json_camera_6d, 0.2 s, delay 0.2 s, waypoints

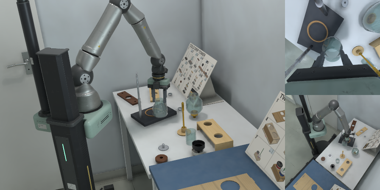R 91 28 1900, 5 94 34, 92 8 -37, 50. Base. Camera 954, -9 -91 -41
{"arm": {"position": [0.091, 0.028, 1.900], "rotation": [0.379, -0.330, 0.864, 0.924, 0.083, -0.373], "gripper": 0.050}, "base": [0.000, 0.000, 0.000]}

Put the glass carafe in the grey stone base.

{"arm": {"position": [0.059, 0.004, 1.969], "rotation": [0.255, -0.342, 0.904, 0.965, 0.023, -0.263], "gripper": 0.038}, "base": [0.000, 0.000, 0.000]}
